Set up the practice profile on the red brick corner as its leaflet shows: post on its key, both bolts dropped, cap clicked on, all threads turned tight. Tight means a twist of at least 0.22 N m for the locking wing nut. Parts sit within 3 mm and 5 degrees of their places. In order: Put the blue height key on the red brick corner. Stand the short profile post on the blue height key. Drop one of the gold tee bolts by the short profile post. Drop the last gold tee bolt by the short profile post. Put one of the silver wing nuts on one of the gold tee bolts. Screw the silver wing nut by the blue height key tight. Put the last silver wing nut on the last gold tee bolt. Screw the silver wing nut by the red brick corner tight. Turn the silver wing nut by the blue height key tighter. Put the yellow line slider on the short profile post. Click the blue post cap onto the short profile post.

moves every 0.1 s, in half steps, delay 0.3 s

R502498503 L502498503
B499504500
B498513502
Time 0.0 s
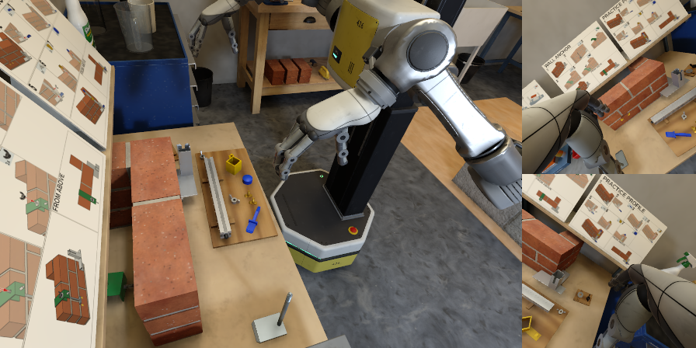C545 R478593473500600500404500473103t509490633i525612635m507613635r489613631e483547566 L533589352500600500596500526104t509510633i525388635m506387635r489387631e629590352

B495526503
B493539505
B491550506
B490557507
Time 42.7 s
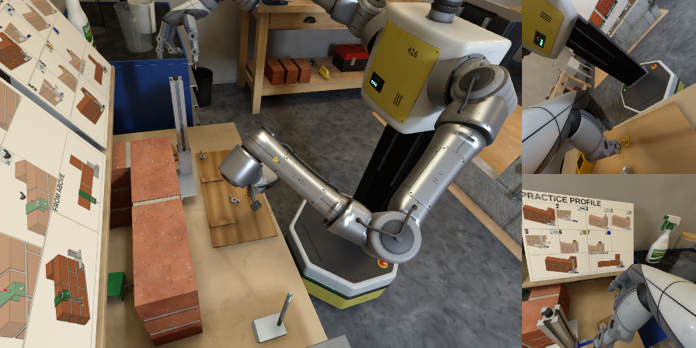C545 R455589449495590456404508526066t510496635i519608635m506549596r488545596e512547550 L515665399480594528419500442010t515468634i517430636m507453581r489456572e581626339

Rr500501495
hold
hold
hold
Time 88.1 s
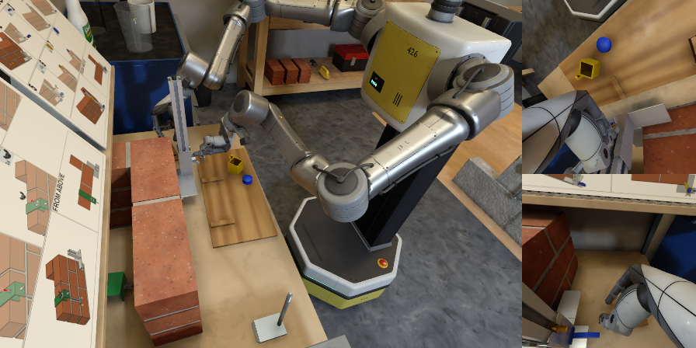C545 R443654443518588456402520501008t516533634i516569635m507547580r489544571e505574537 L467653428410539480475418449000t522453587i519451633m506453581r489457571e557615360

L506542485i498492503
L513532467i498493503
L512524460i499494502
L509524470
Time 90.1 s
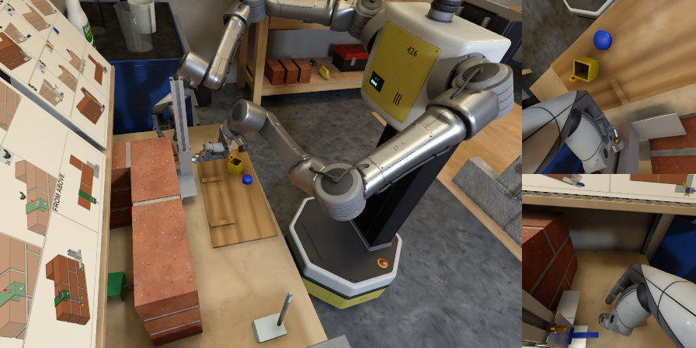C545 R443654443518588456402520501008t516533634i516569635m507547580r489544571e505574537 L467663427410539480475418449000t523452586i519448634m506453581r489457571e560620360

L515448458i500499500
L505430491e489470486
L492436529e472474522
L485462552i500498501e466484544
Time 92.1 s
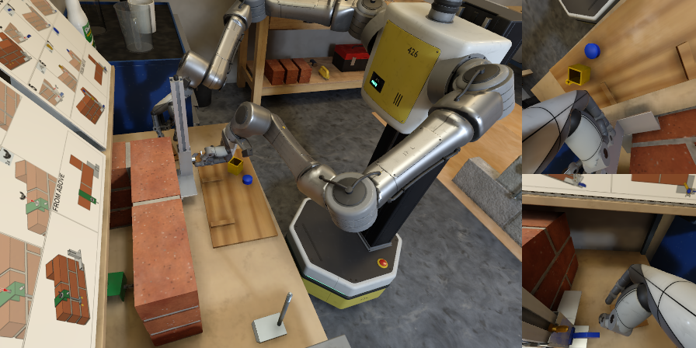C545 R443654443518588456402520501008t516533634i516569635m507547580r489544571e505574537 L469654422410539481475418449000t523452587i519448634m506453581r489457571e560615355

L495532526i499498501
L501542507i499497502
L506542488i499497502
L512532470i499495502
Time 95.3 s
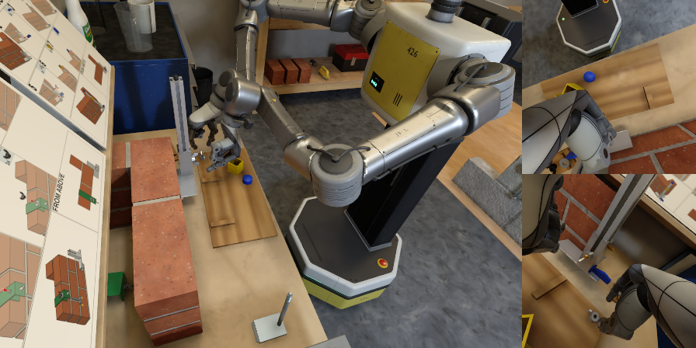C545 R467666452497600499411497455018t515527634i517575635m507547580r489544571e506576543 L479653411432556453455417467000t523452587i519449634m506453581r489457571e552605360

R502536499500494500500
R502558499502492499500e499536488
R502558499e499538486
R502542499500498500500e501532492
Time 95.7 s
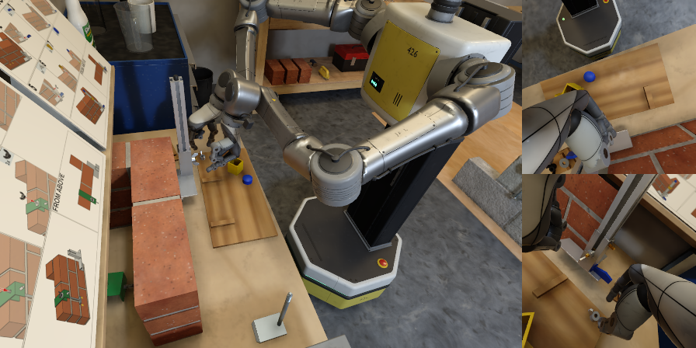C545 R467669452498600499411498454018t515527634i517575635m507547580r489544571e506579543 L479653411432556453455417467000t523452587i519449634m506453581r489457571e552605360

R503520498e501520494
hold
R503500500
hold
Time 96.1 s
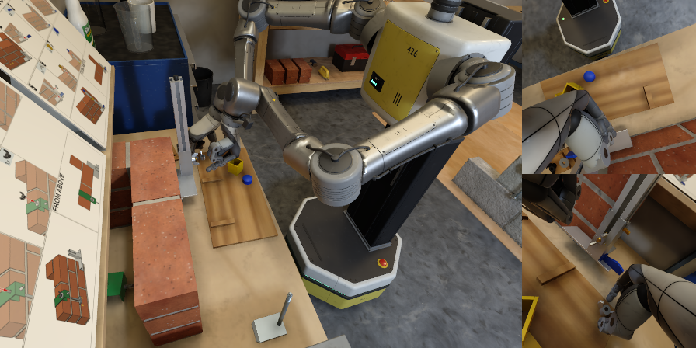C545 R467679452499600499413499451018t515527634i517575635m507547580r489544571e506584541 L479653411432556453455417467000t523452587i519449634m506453581r489457571e552605361

Rt500502500i500498500
Rt501504500i500496500
Ri500496500
R502498499t501504500i500495500
Rt501504500i500495500
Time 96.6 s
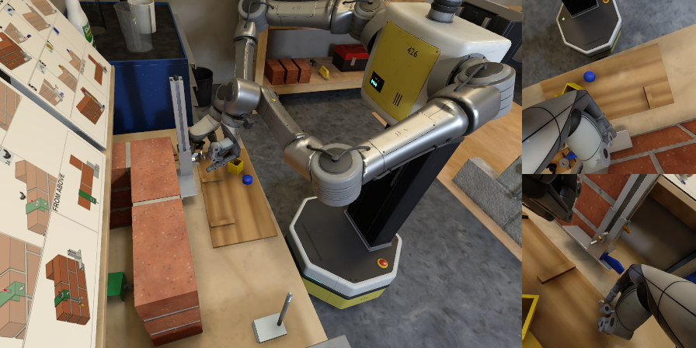C545 R467679452499600499413499451017t515527634i517574635m507547580r489544571e506584541 L479653410432556453455417467000t523452587i519449634m506453581r489457571e552605361

Rt501505500i500495500
Ri500495500
Rt501505500i501495500
Rt501505500i501495500
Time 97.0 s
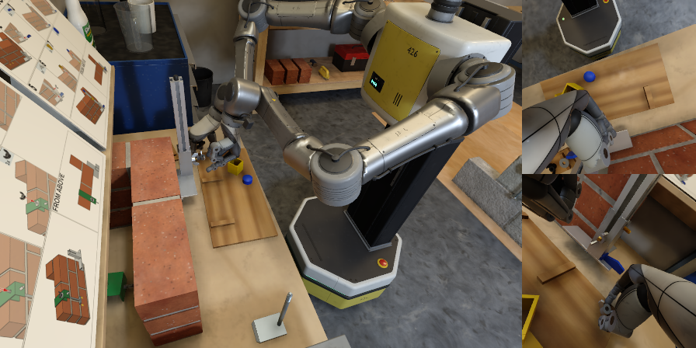C545 R467678452499600499413499451011t515529634i517567636m507547580r489544571e506584541 L479653410432556453455417467000t523452587i519449634m506453581r489457571e552605361

Rt501506500i500499500
Rt500505498i500496498
Rt501509497i501491497m500500497r500500498
Rt501512496i502487496r500500497
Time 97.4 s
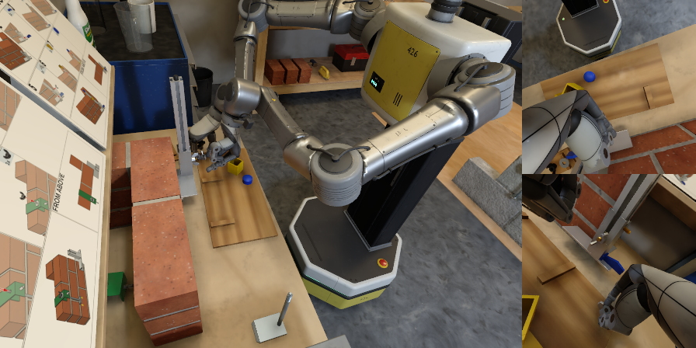C545 R467678452499600499413499451007t515532635i517564636m507547580r489544571e506584541 L479653411432556453455417467000t523452587i519449634m506453581r489457571e552605361

Rt501513497i502489497m500500496r500500497
Rt501513497m500500497r500500497
Rt501513497m500500497r500500497
Rt501513496m500500497r500500497
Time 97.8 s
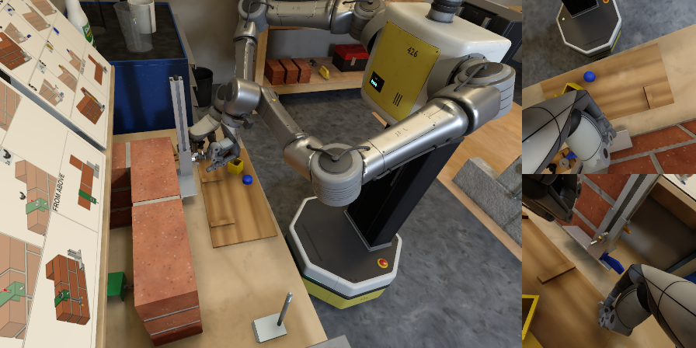C545 R467678452499600499413499451006t516532634i517562635m507547577r489544568e506584541 L479653410432556453455417467000t523452587i519449634m506453581r489457571e552605361

Rt501513496m500500497r500501497
Rt501512497i501489496m500500497r500501497
Rt501512497m500500497r500501497
hold
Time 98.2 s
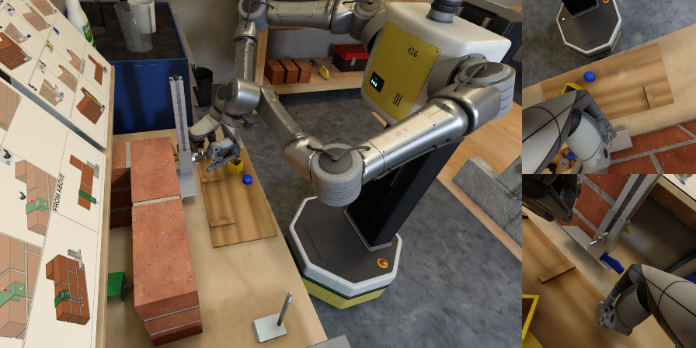C545 R467678452499600499413498451005t516533634i518562636m507547573r489544564e506584541 L479653410432556453455417467000t523452587i519449634m506453581r489457571e552605360

Rt501512497m500501497r500501498
R503490500
R503464500
R499444498494508492500t501513496r500501500
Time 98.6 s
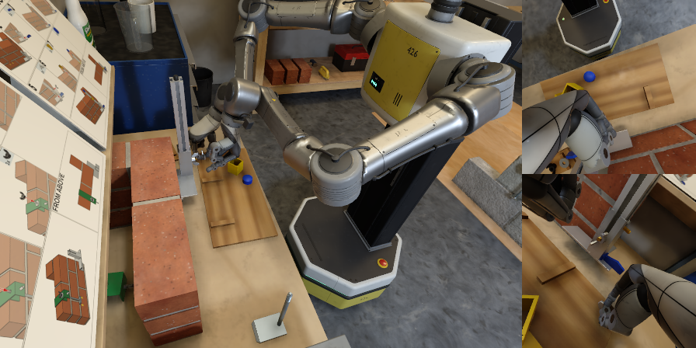C545 R467678452499600499413498451006t516533634i517562636m507548570r489545561e506584541 L479653410432556453455417467000t523452587i519449634m506453581r489457571e552605360

R489442496485522474500t501513496
R481454495478532459500t501512497e494448489 Le500502503
R475464494475538451500t501512497
R475470494472540448500t501512497
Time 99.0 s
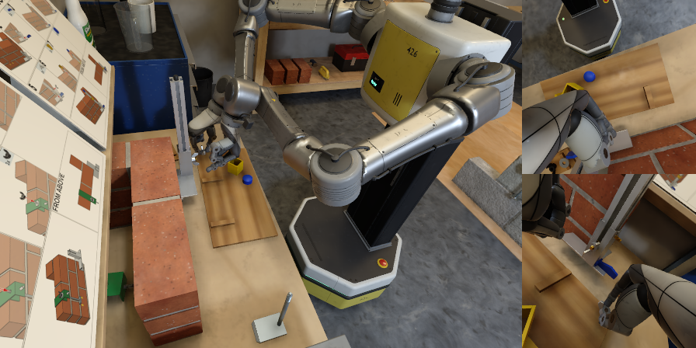C545 R467670452506600494410503457006t516533634i517563636m507548568r489546560e506578543 L479653411432556453455417467000t523452587i519449634m506453581r489457571e552605360

R476472496472542448500t501512497
R479474496472542448500t501512497
R479476496473542450500t501512497
R482476496473542450500t501512497
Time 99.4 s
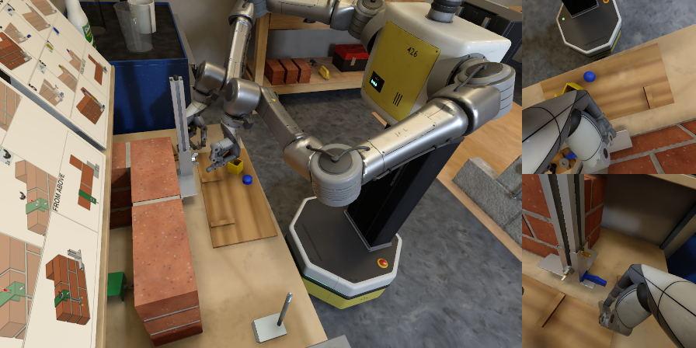C545 R462664450536588470407531480006t516533634i517563636m507548568r489547560e506569541 L479653410432556453455417467000t523452587i519449634m506453581r489457571e552605361

R483476495473542450500t501512497
R486478495472542448500t501512497
R486478495472540448500t501512497
R486480495472540448500t501512497
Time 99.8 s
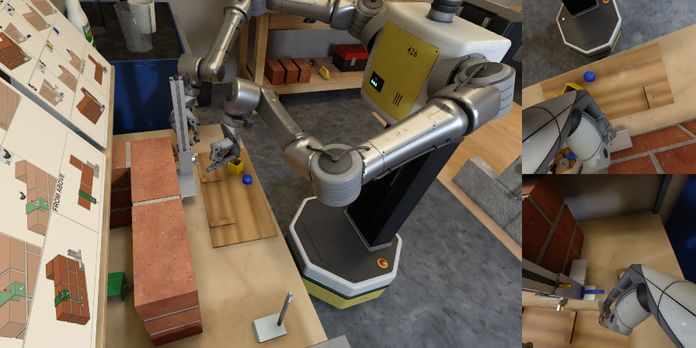C545 R458658448551564442421561497006t516533634i517563636m507548568r489547560e505570540 L479653410432556453455417467000t523452587i519449634m506453581r489457571e552605361

R488480494472540448500t501512497
R488480494472540448500t501512497
R489478493472540448500t501512497
R495484484474536454500t501512497
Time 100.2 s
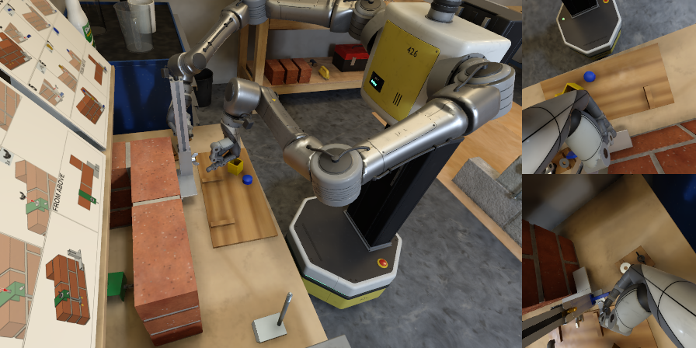C545 R455654446550535421445583502006t516533634i517563636m507548568r489547560e506577541 L479653411432556453455417467000t523452587i519449634m506453581r489457571e552605360

R506496459482524471500t501512497
R515506448492512486500t501512497e491516469
R512504463t500512497
Rt500512497
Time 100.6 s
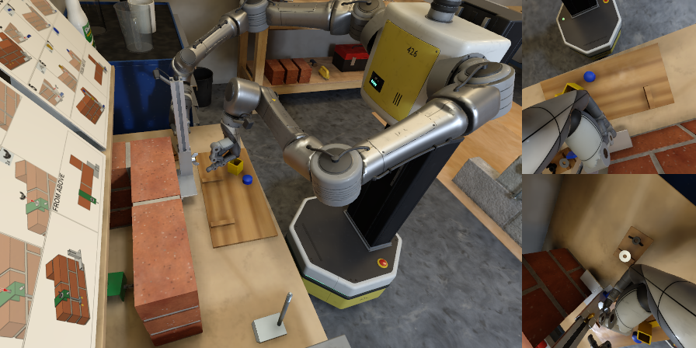C545 R453650441532503405477597496006t516533634i517563636m507548568r489547560e507586542 L479653411432556453455417467000t523452587i519449634m506453581r489457571e552605360

Rt500512497
R504498502500500500500t500512497
R504498499t500512497e502516496
R505498496t500512497e508540504
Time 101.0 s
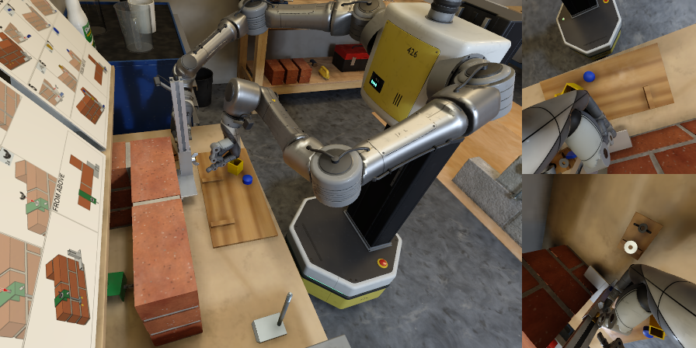C545 R454650437530502405479598495006t516533634i517563636m507548568r489547560e506586540 L479653410432556453455417467000t523452587i519449634m506453581r489457571e552605361

Rt500512497e515562509
Rt500512497e520578510
Rt500512497e524582504
Rt500512496e525586496
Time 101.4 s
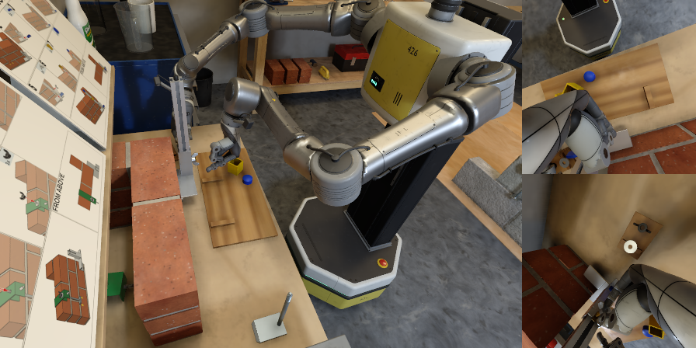C545 R454650437530502405480598496006t516533635i517563636m507548568r489547560e508592542 L479653410432556453455417467000t523452587i519449634m506453581r489457571e552605361

Rt500512496e526584487
Rt500512497e528588478
Rt500512497e530588467
R503498498t500512497e530586457
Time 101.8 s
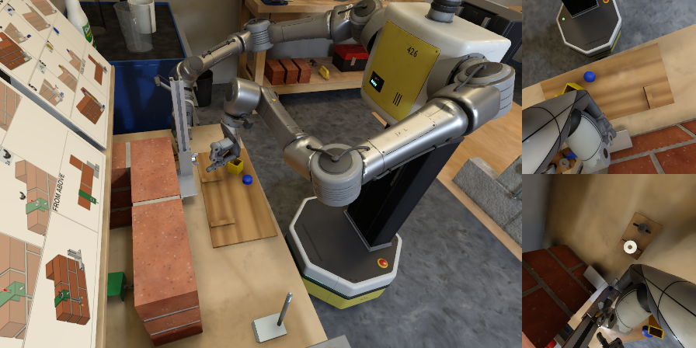C545 R454650437530502405479598496006t516533634i517563636m507548568r489547560e513608543 L479653410432556453455417467000t523452587i519449634m506453581r489457571e552605360

Rt500512497e531582445
Rt500512497e531576435
Rt500512497e529568427
Rt500512497e527560418
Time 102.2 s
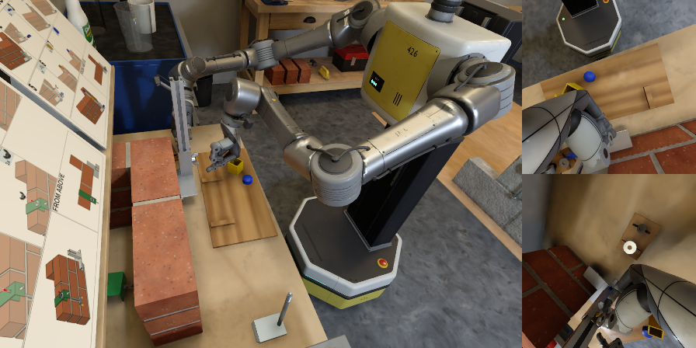C545 R454650437530502405479598496006t516533634i517563636m507548568r489547560e520625537 L479653410432556453455417467000t523452587i519449634m506453581r489457571e552605360

Rt500512497e525552409
Rt500512497e521538410
Rt500512497e510518439
Rt500512497
